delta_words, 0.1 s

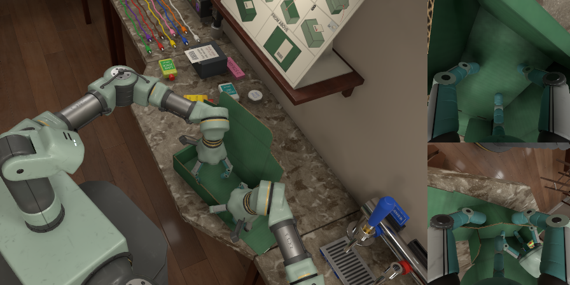R 108 1010 582, -34 87 36, -58 -49 65, 49, tips 0 -32 133, 28 16 133, -28 16 132. L 58 1057 747, 0 100 0, -21 1 98, 75, tips 0 45 147, 40 -23 147, -39 -22 147. Base. Camera 1075, 5 77 63, 100 -7 0

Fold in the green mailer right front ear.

R right 8 up 1 away 29 tipaway 0 close 1i500500500m500500500 L left 1 down 16 tipaway 1 open 6t500500500i498496502m493495502 B500500500
